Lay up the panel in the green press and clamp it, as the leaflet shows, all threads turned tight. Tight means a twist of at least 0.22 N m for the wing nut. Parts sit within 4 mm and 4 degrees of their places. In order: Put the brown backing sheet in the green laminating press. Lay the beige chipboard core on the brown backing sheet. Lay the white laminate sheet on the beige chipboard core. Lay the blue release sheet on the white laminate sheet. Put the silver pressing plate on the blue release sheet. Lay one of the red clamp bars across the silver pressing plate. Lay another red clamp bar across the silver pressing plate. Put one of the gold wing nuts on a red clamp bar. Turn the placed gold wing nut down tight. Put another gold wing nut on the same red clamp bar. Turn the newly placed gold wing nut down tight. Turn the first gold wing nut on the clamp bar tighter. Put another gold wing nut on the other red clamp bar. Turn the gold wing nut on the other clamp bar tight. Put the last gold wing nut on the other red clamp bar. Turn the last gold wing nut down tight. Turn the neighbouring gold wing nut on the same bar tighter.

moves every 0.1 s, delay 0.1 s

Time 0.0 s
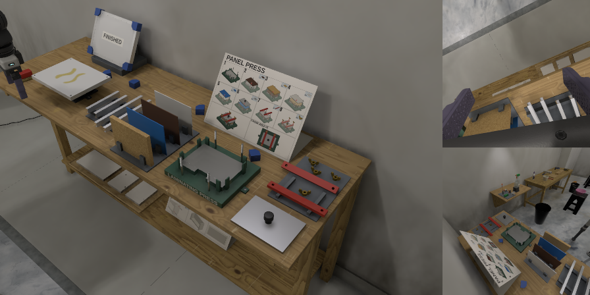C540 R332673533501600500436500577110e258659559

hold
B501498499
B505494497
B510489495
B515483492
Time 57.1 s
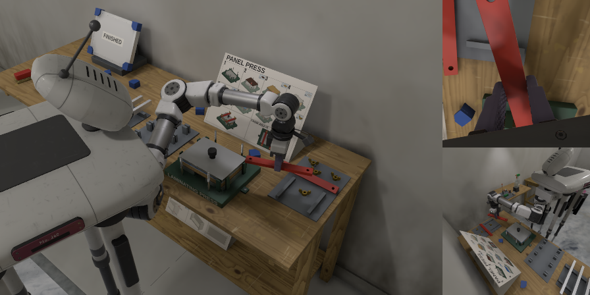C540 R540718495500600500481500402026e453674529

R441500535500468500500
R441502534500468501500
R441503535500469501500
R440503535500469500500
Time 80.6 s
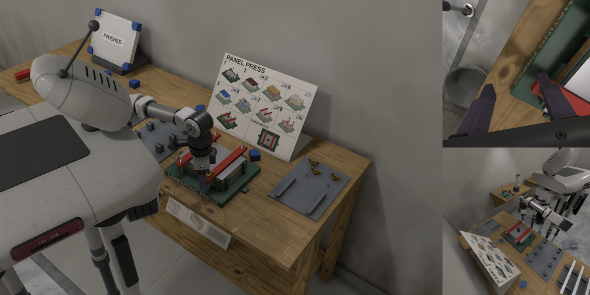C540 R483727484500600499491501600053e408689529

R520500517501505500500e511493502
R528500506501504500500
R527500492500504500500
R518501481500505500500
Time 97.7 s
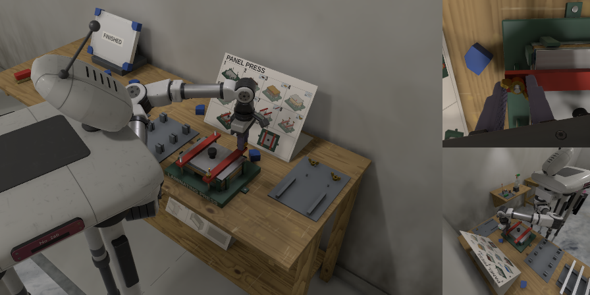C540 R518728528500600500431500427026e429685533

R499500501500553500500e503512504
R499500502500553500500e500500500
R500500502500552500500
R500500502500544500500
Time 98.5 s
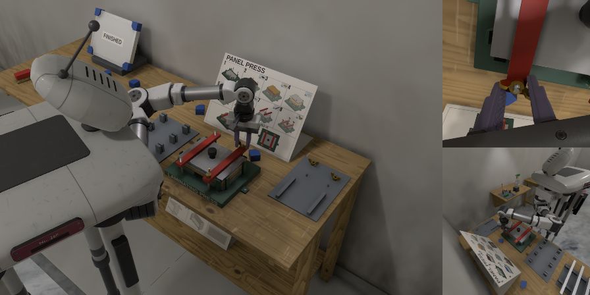C540 R518728528500600500403500525028e430688534

hold
hold
hold
R500489502500503500510
R499478501500500500500
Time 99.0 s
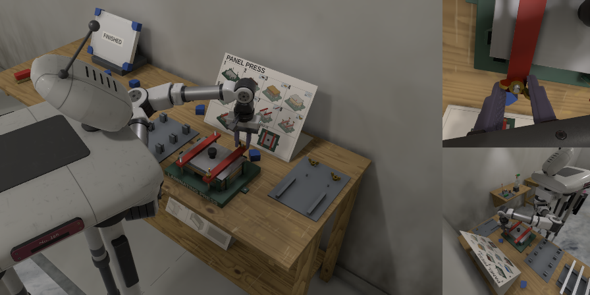C540 R518728528499600500403499525029e430688534

R495472495501486499500
R489473486502471500500
R482484478501458501500e483472488
R481497478500450500494e478475486
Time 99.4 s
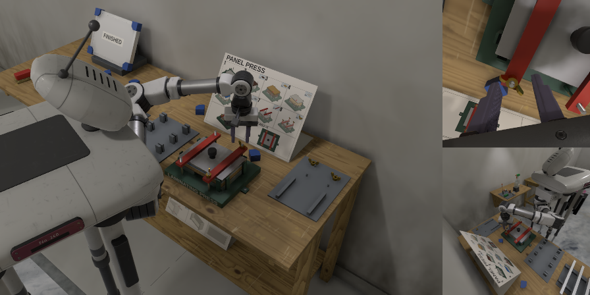C540 R513719523500600501401500485038e426679531

R481501477499448500500e480489491
R481500476499448500500e483496494
R482500477500447500500e484498495
R481500477500446500496e485499495
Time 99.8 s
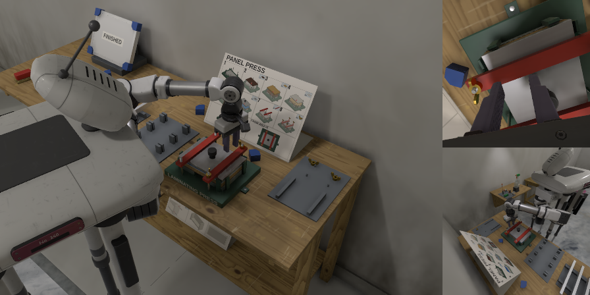C540 R505720513500600500442500419032e417675527

R481500476500446500500e485499495
R482499477500447500500e485499495
R482500477499447500500e487502496
R481500477499446500500e487503496
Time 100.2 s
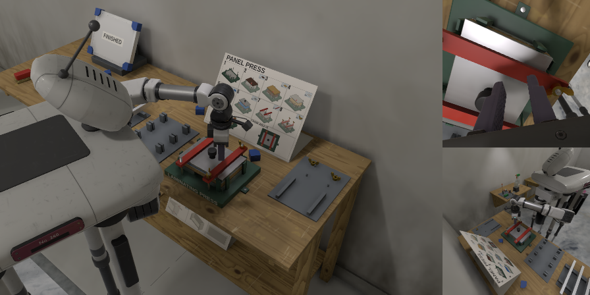C540 R496720501500600500528500404028e411675525

R481500476500446501500e486498494
R482501477500449501500e487497493
R486509482500459500500e489500495
R490517488499471500500e493510502
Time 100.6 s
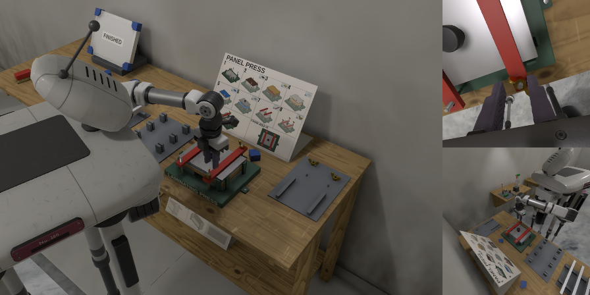C540 R490721493500600500579500439028e405674522

R495520494499485500500e498513505
R499518498500498500496e501511505
R500511500500511500500
R500504500500523500500
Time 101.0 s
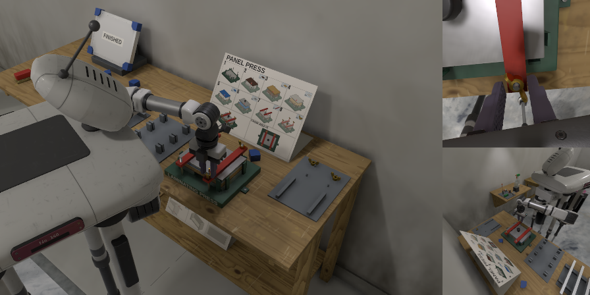C540 R488729491500600499580499440024e405680525

R500501500500535500500
R500501500500544500500
R501500500500547500500e508514508
R500500500500547500500e502500501
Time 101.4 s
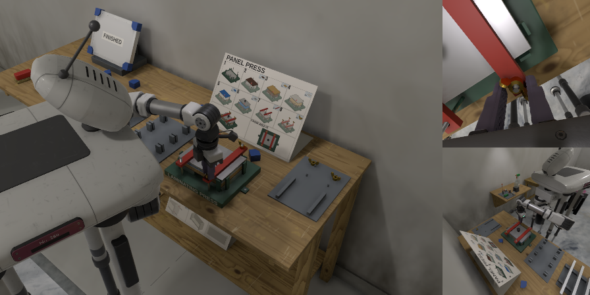C540 R488729491500600499536500407025e408688529

R500500500500547500500e501501501
R500500500500547500500e500500500
R500500500499548500500e501502501
R500500500500547500497e501501501
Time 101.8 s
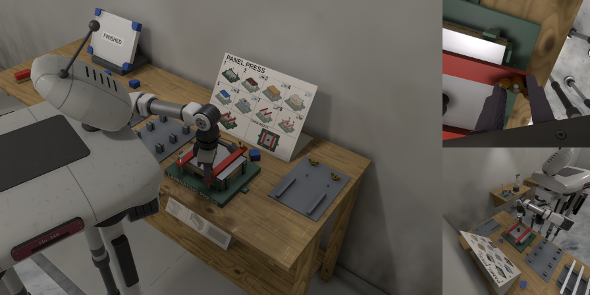C540 R488729491499600500468500405027e409688529

R500500500500540500500e501501501
R500500500500532500500e498496498
R500500500500520500505
hold
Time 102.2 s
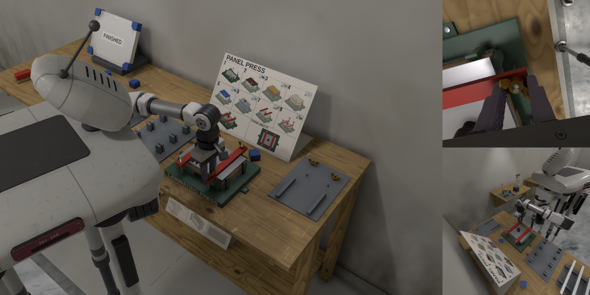C540 R489729491499600500431500427027e408687529

hold
hold
hold
R500488500500503500528
R504477501500501500500
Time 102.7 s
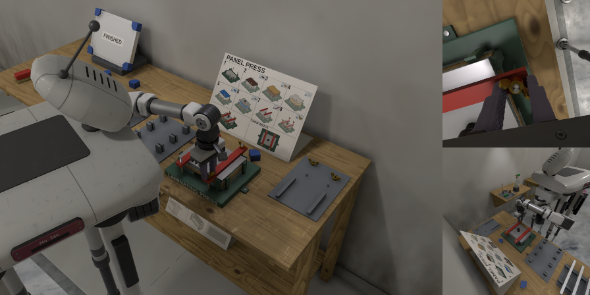C540 R488728491499600500431499428029e408686528

R520472508500493499500e515478498
R539475517500484499500e529469498
R553486522500476500500e541471500
R560497524500470500500e552489506
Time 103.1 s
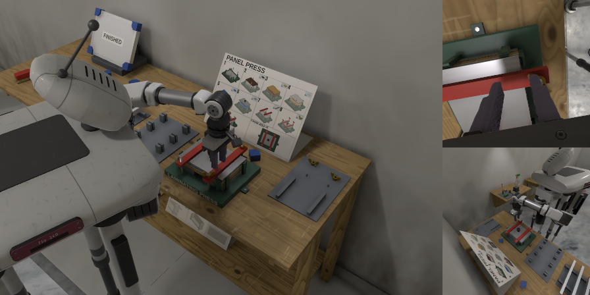C540 R503719497499600500449499414048e420675528

R563500525501468500500e555497507
R564501526501468500500e557506507
R563501526501468499500e556505502
R563502526501467499500
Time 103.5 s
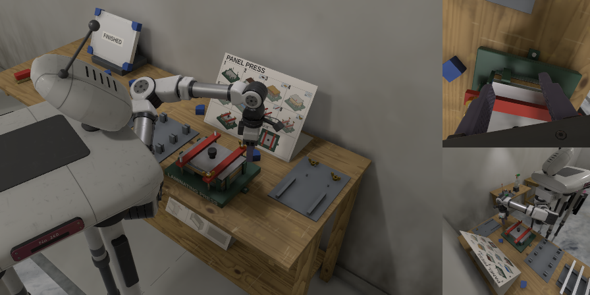C540 R534719510499600499501499400055e444676531

R563501526501467499500
R564501525501467500500
R564502526501467500500
R563503526502468499500
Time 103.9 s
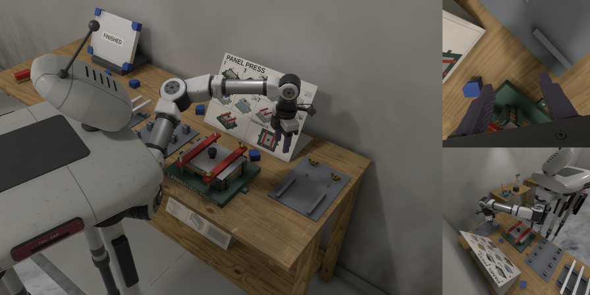C540 R561719521499600498548499412055e469675525

R559510524502470499500
R553521521501473499500
R543533517501478499500
R532540514502484499500
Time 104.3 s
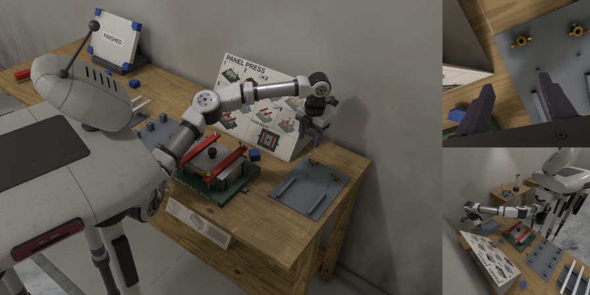C540 R580727529500600498574499433055e492682515

R520534509501489499500
R512523506501493500500
R506511503
hold
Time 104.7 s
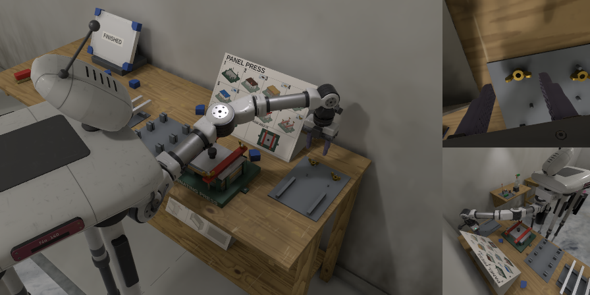C540 R587737531500600499581500441055e499689512

hold
hold
hold
R498507497500499499500
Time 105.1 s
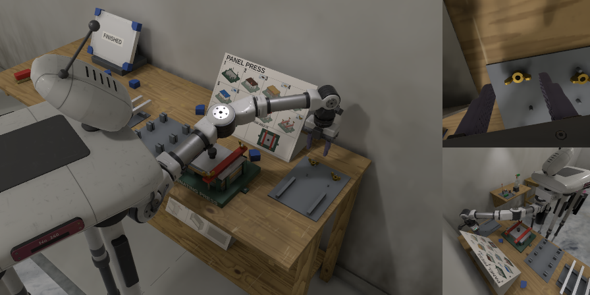C540 R587738531500600500581500442055e499689512

R496515495
R495523495
R495527495
R497523496
